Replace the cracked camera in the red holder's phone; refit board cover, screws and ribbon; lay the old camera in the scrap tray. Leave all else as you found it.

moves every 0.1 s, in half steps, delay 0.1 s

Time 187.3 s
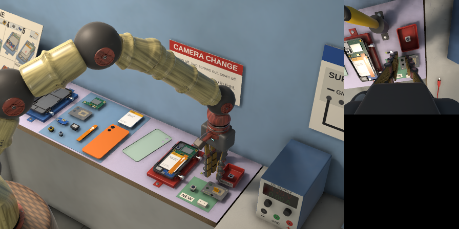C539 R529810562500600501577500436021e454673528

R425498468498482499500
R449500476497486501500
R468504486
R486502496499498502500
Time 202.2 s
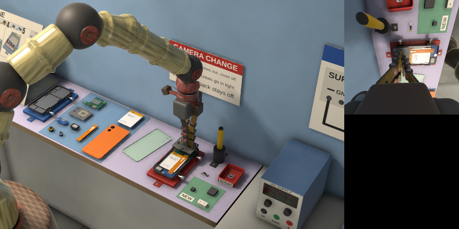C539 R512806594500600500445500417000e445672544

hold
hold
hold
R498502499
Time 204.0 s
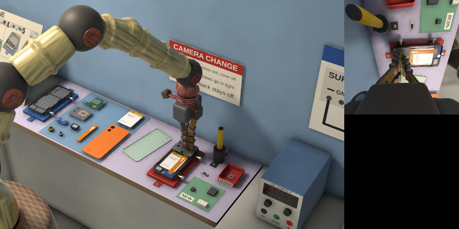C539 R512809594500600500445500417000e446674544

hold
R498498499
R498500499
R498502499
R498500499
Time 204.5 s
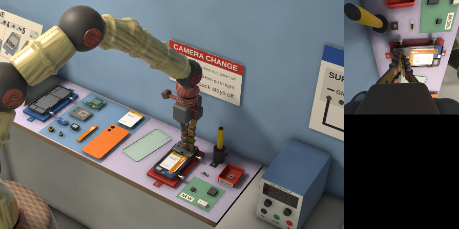C539 R512810594500600500445500417000e446674545

R497500498
R498500499
hold
hold
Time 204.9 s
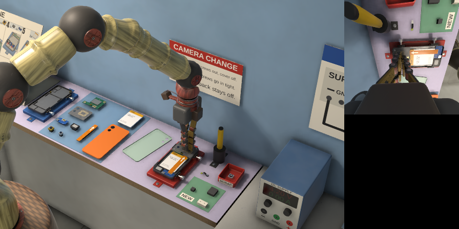C539 R512810594500600500445500417000e446674545

R498504499
R498510499
R497514498
R497520498
hold
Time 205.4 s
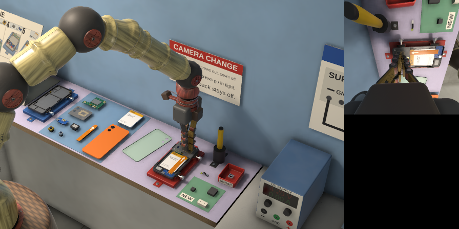C539 R512811594500600500445501417000e447675545

hold
hold
R498506499
R498496499
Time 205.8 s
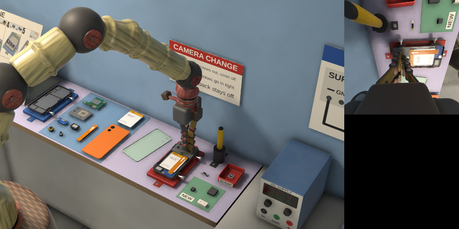C539 R512811595500600500445500417000e447675545

R498492499
hold
hold
hold
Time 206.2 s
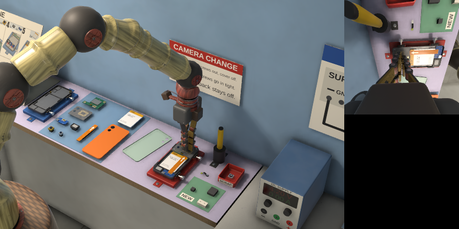C539 R512811595500600500445500417000e446674545

hold
hold
R498494499500500500510
R498494499500500500508
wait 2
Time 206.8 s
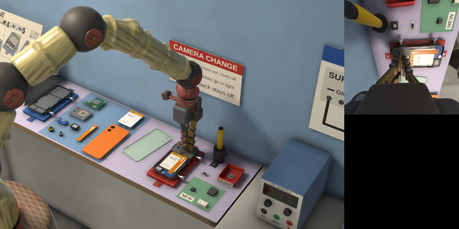C539 R513810595500600500445500417004e446674545

hold
R497500498
hold
hold
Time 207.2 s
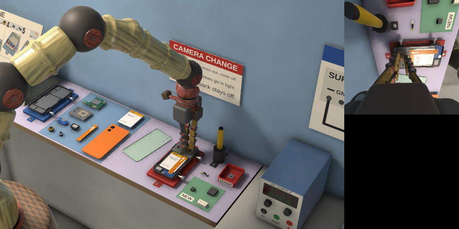C539 R512810594500600500445500417014e446674545

hold
R499484497500496500500
R502474494500488500500
R509470487501466498500
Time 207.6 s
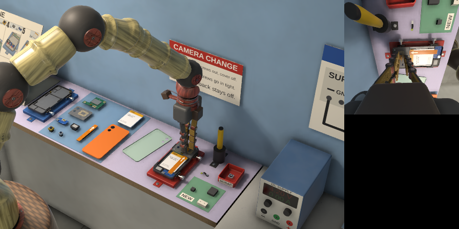C539 R513807594500600500450500413014e446673544

R514476478500442500520
R520482473498428499500
R526488472498422499500
R528492473500420500500
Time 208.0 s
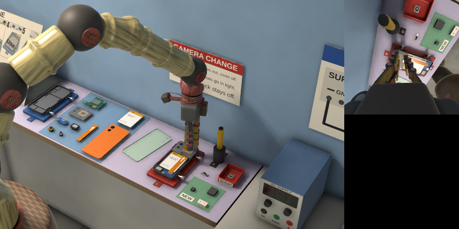C539 R517804589501600500494500400015e447672541

R532494473500418500500
R535494475500418500500
R538494479500420500500
R541494481500422500500
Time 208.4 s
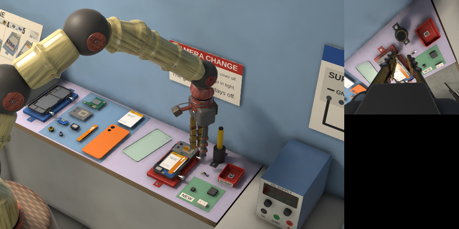C539 R526804584500600500557500418034e451674539

R540496483498426499500
R529496485498444499500
R517496492501464498500
R505494496501482498500
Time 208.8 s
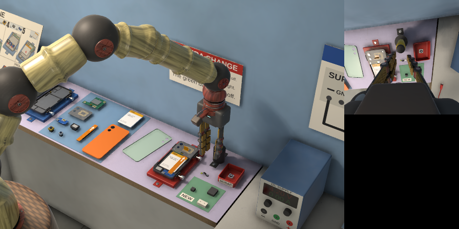C539 R532804581500600500582500442034e455676538

hold
hold
hold
R505498511
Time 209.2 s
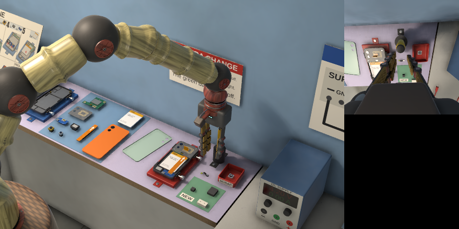C539 R532804581500600500583500445034e455676537

R513498520
R520498535
R525500543
R522498539
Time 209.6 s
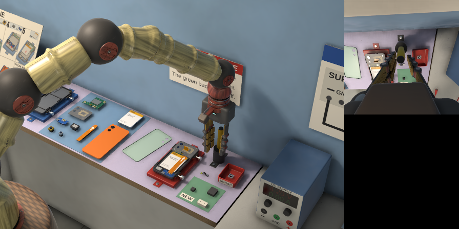C539 R537804588500600499583500445034e458681541

R515498524
R503496509
hold
R496494499500500500466
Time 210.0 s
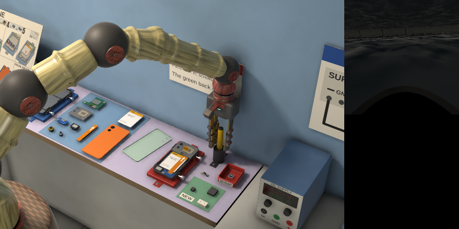C539 R539804591500600500583499444034e459684543

hold
hold
hold
hold
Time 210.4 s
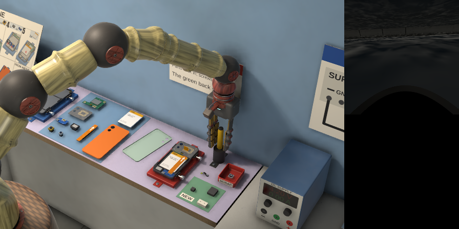C539 R539804591500600499583500444027e459684543

hold
hold
hold
R497496501
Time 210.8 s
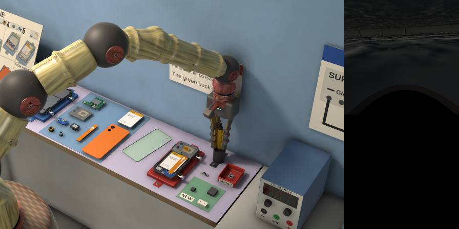C539 R539804591500600499583500444016e459684543

hold
hold
hold
R497482501
R497466501
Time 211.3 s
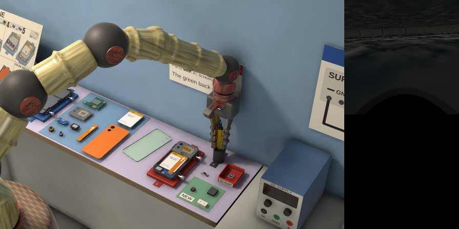C539 R539803591500600499583500444015e459684543

R497442498501500498500
R495428497
R492434497
R484454495
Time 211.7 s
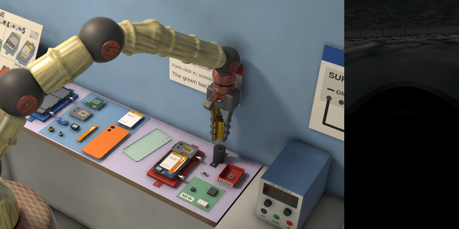C539 R539791591501600500583499444015e456677541

R466478490
R445488485
R421498479
R405500473
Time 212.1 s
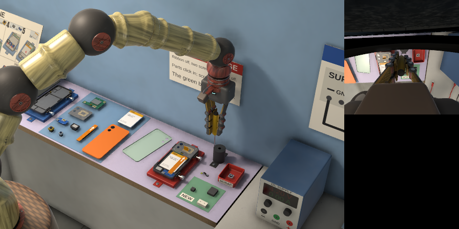C539 R531789589501600500583499444015e448669538

R397504471
R400504470
R408506473
R417504477
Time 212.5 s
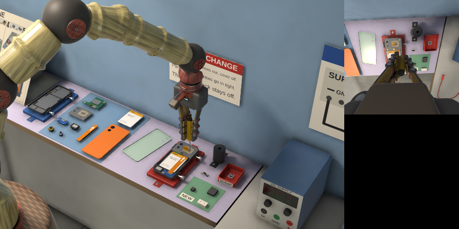C539 R510790583502600500583499444015e436659533

R440504482
R462500489
R482498495
R494498498500498500500
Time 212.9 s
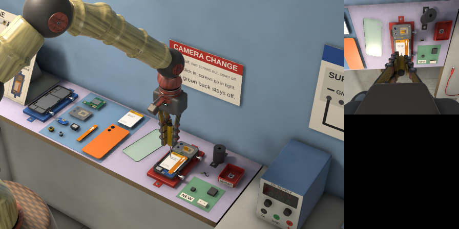C539 R499791579501600500583499444015e431656531

hold
R499496497
hold
hold
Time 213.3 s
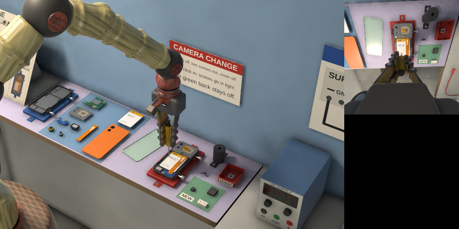C539 R499791579501600500584499445015e430656531

hold
R499496497
hold
hold
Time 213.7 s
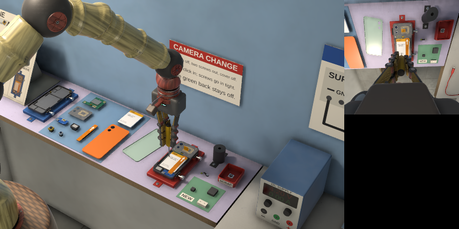C539 R499791579501600500584499445015e430656531

hold
R499496504500482500500
R501496510500458500500
R502498518500428500500
R503500524500402500500
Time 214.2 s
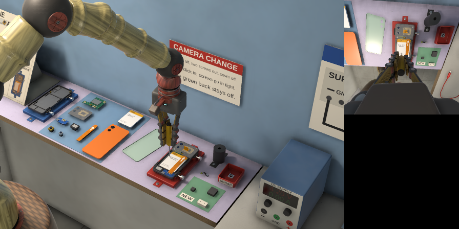C539 R499791581501600500593499464015e431657532

R504498527500386500500
R506498528501382498500
R504498527501380498500
R504498527501380498500
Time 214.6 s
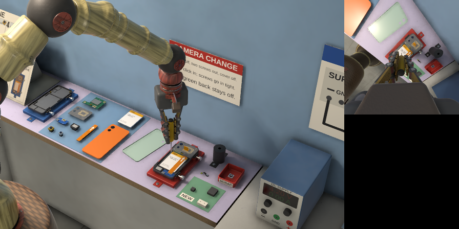C539 R501791588501600500584499554015e433659536

R506498528501380498500
R507500526500380500500
R505504522500384500500
R503508517501394498500
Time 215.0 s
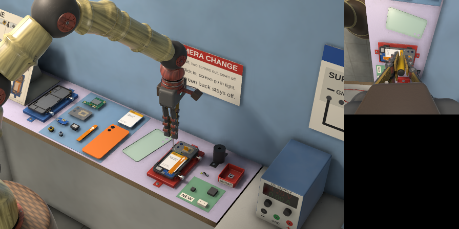C539 R502792593501600500523500597015e435661539

R501510510501420498500
R498508503500448500500
R498504499500474500500
hold
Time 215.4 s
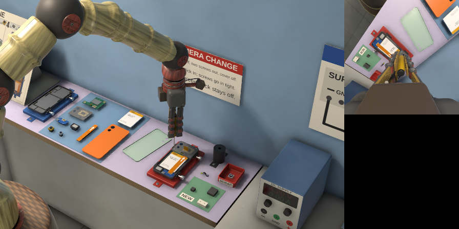C539 R503795595501600500471500596015e436663540

hold
hold
R498500499500500500500
R498506499
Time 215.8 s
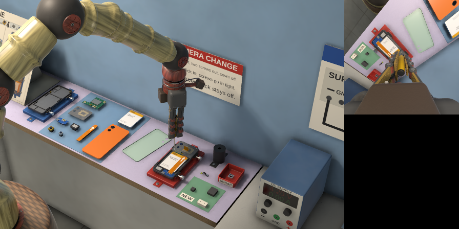C539 R503795595501600500470500595015e436663540

R498508499
R498506499
R498502499
hold
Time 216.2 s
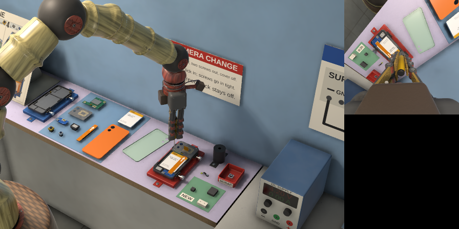C539 R503797595501600500470500595015e436664541

hold
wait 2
R498500499
hold
hold
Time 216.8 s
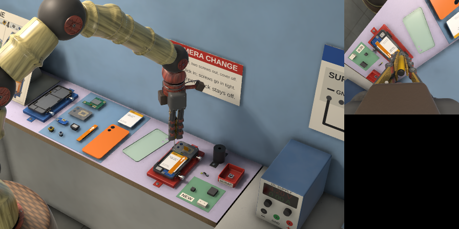C539 R503797595501600500470500595015e437664541

hold
hold
hold
R498500499500546500500
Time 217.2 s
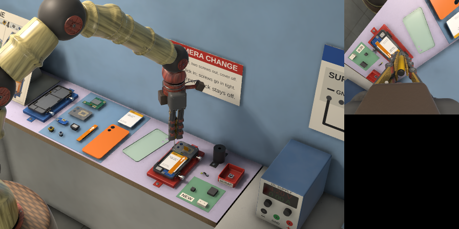C539 R503797595501600500470500595015e437664541

R497502501500594500500
R497502501500616500500
R498502499502618501500
R498502499502618501500
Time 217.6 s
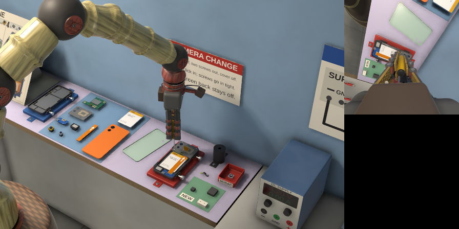C539 R503797595501600500544500590015e436664541

R498502499502618501500
R498502499500618500500
R498502499500618500500
R498502499500618500500
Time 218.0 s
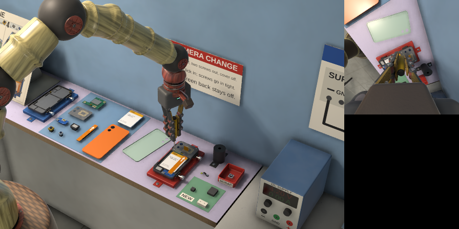C539 R503797595501600499597499526015e437664542

R499502497502618501500
R499502497502618501500
R499502497502618501500
R498502499500618500500
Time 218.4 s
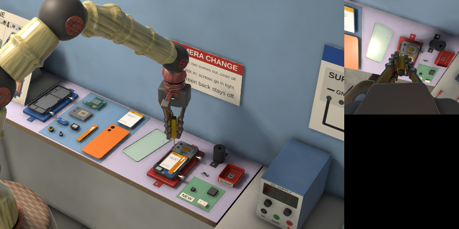C539 R503797595500600500583499444015e437664542

R497502498500618500500
R497502498501618498500
R498502496503618499500
R498502496502618501500
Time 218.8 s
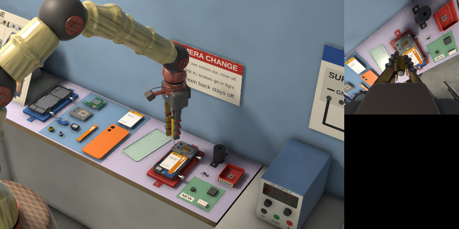C539 R503797595501600499522499403015e437664541

R499502497502618501500
R497502498500618500500
R497502498500618500500
R497502498500618500500
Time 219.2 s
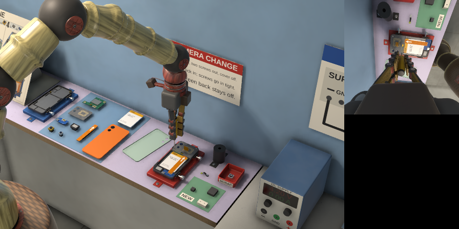C539 R503797595501600500441500419015e437664541

R497502498500612500500
R497502498500586500500
R497500498500554500500
R497496498502526501500
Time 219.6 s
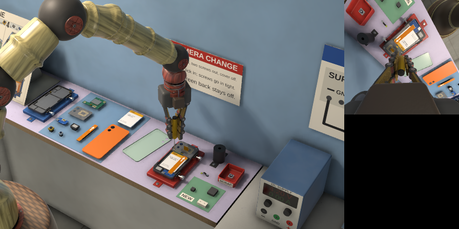C539 R503797595501600500402501479015e437664541

R497492498502502501500
R498492499500454500500
R499492497500408500500
R498496499500384500500
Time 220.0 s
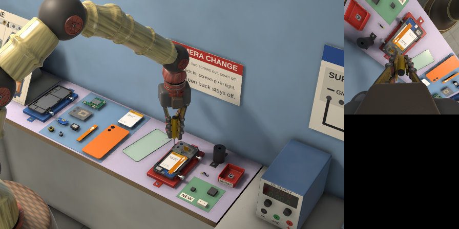C539 R503796595500600500413500451015e436664541

R500496500500380500500
R500496500500380500500
R498496499500380500500
R498496499501380498500
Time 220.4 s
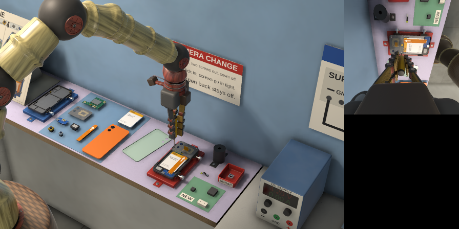C539 R503796595500600500471500404015e437664541

R498496499501380498500
R498496499500380500500
R498498499500380500500
R500498500500382500500
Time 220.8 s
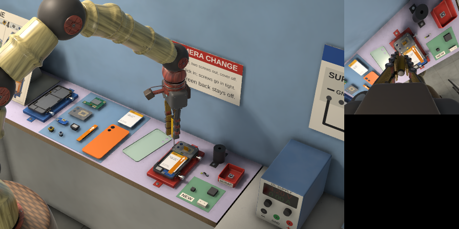C539 R503796595500600500556500417015e436664541

R498496499500382500500
R498496499500380500500
R497496498501380498500
R497496498501380498500
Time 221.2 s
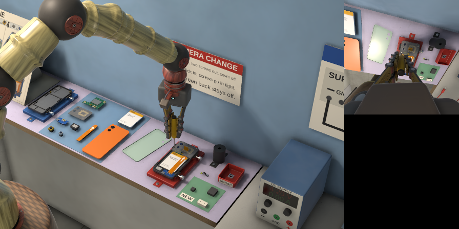C539 R503796595500600500599500490015e436664541

R497496498501380498500
R498498499498380499500
R498498499498380499500
R498496499500380500500
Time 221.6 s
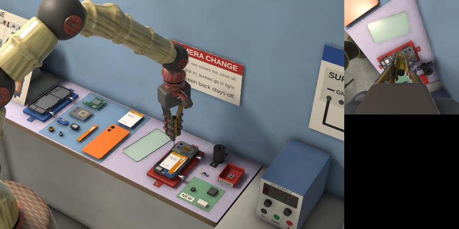C539 R503796595501600500571499570015e436664541

R497496498500380500500
R498496496500380500500
R497498498500388500500
R498502499500428500500
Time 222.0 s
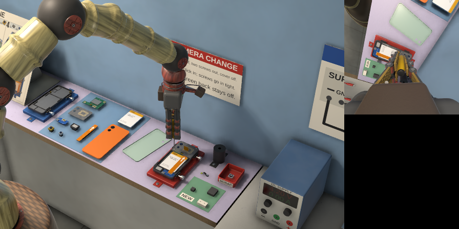C539 R502796595501600500492500600015e436664541

R498504499
R498502499
hold
hold
R498498499502500501500
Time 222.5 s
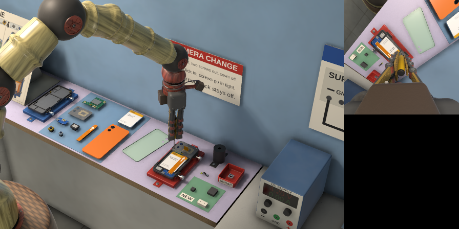C539 R502797595501600500471500596015e436664541

R499496497
R499498497
R498502499
R498502499
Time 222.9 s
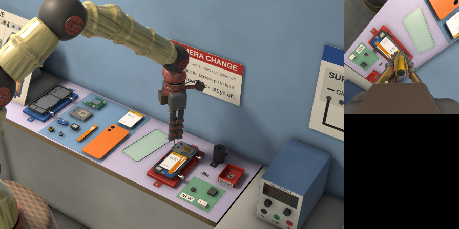C539 R503797595500600500470500596015e437664541

hold
hold
R498502499500548500500
R498502499501594498500
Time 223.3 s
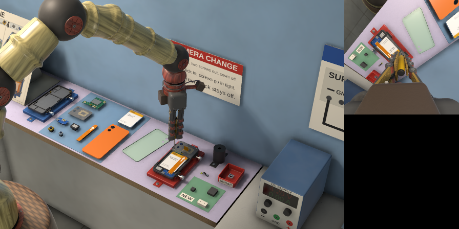C539 R503797595500600500483500598015e437664541

R498502499501616498500
R498502499500618500500
R500502500499618502500
R500502500500618500500
